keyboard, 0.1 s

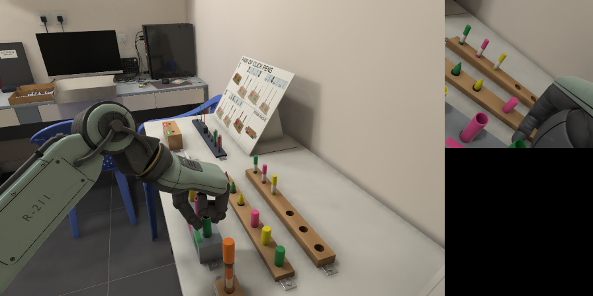R -40 365 411, 7 100 3, 94 -8 32, 6, tips 19 39 148, 21 74 150, 8 54 76, -13 50 67. Camera 450, -1 45 89, 100 2 0

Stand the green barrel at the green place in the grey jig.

> thumb 0 -1 0
